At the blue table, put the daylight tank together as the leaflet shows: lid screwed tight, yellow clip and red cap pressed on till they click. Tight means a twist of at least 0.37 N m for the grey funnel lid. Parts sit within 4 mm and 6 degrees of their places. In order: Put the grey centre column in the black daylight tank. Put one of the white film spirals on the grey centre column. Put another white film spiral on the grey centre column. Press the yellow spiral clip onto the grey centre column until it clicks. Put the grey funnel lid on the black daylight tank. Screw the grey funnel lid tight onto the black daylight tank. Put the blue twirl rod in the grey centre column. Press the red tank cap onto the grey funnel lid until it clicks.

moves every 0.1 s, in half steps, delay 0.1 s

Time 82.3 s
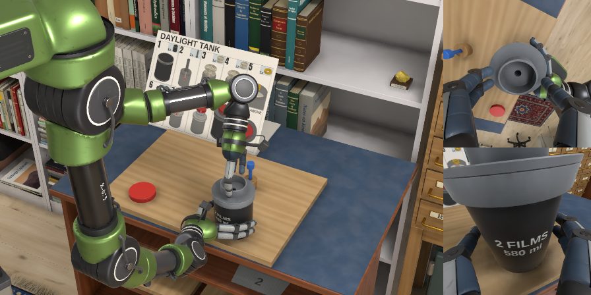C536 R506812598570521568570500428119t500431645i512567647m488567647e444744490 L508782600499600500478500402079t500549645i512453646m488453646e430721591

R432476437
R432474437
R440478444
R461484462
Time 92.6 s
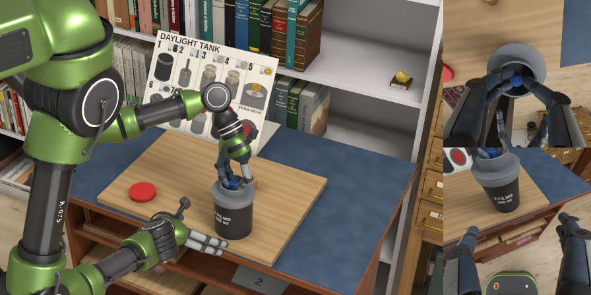C536 R488798566557561555569500428126t500425645i512574646m488574647e420735457 L509786599498600502572502430012t500516645i512486647m488486647e414732586

Lt500502500i500498500m500498500
Lt500503500i500497500m500497500
Lt500505500i500495500m500495500
hold
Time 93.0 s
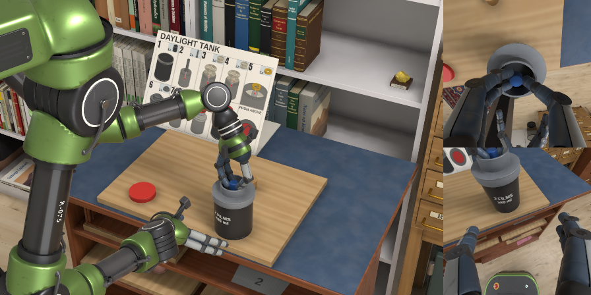C536 R488798566557561555569500428126t500425645i512574646m488574647e420735457 L509786599498600502572502430014t500516645i512485647m488485647e414732586

Lt500506501i500495500m500495500
Lt500507501i500495500m500494500
Li500494501m500494501
Lt500508501m500493501
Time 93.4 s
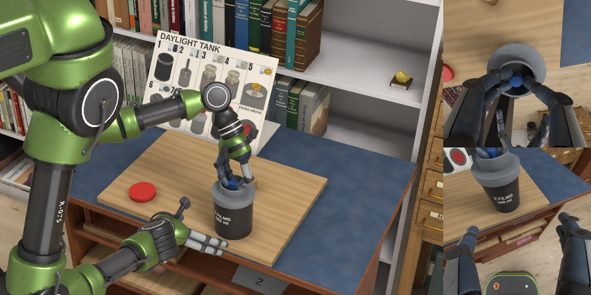C536 R488798566557561555569500428126t500425645i512574646m488574647e420735457 L509786599498600502572502430016t500517644i512484646m488484645e414732586

L497494501t500509502i500493502m500493502
L497478501i500493502m500492502
L498472499t500509503i500493502
L498478499t500508502m500494502
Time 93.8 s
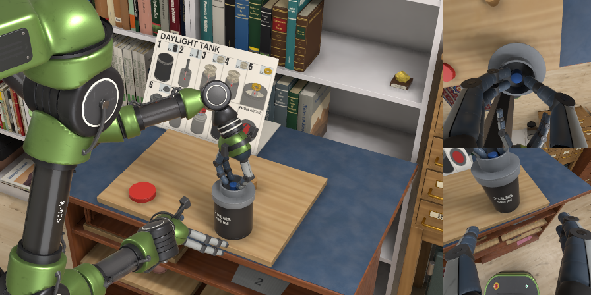C536 R488798566557561555569500428126t500425645i512574646m488574647e420735457 L509783600498600502572502430027t500523645i512479647m488479647e414732586

Lt500501500i500501499m500501500
Lt500492498i500508498m500507498
Lt500485495i500512496m500513496
Lt500481493i500515495m500515495
